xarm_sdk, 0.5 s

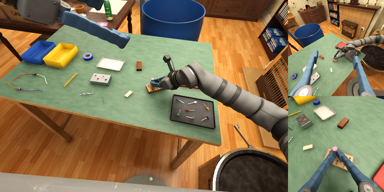R 585 -13 40, 46 52 -71, 76 -65 1, 1. L 418 109 427, 56 -61 -56, -81 -55 -22, 124. Camera 94 5 578, 60 4 -80, 7 -100 0
right.set_servo_cartesian([584.5, -13.0, 39.7, 179.0, -44.4, 50.0])
right.set_gripper_position(7)
left.set_servo_cartesian([418.0, 108.5, 426.7, -158.3, -52.8, -73.6])
left.set_gripper_position(850)

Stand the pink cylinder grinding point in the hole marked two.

right.set_servo_cartesian([584.5, -13.0, 39.6, 179.0, -44.3, 49.9])
right.set_gripper_position(82)
